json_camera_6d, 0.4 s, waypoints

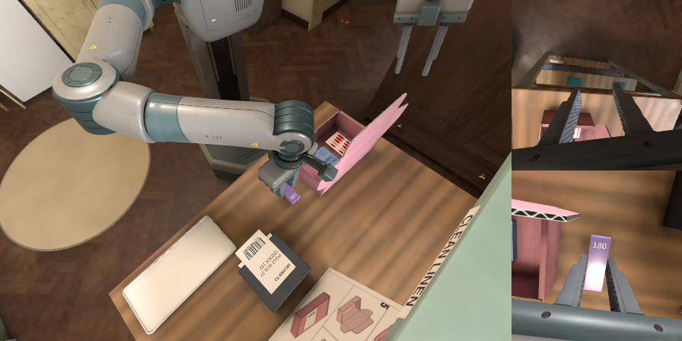R 76 45 622, 6 44 89, -74 63 -26, 29. L 399 -261 607, 22 58 78, 85 27 -45, 50. Base. Camera 633, -6 -44 -89
{"right": {"position": [0.076, 0.045, 0.622], "rotation": [0.674, 0.641, -0.367, -0.736, 0.626, -0.258], "gripper": 0.029}, "left": {"position": [0.399, -0.261, 0.607], "rotation": [0.474, -0.766, 0.435, 0.851, 0.272, -0.448], "gripper": 0.050}, "base": [0.000, 0.000, 0.000]}

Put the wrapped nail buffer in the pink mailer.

{"right": {"position": [0.078, 0.025, 0.590], "rotation": [0.674, 0.642, -0.366, -0.736, 0.625, -0.258], "gripper": 0.027}, "left": {"position": [0.399, -0.261, 0.607], "rotation": [0.474, -0.766, 0.434, 0.851, 0.272, -0.448], "gripper": 0.050}, "base": [0.000, 0.000, 0.000]}
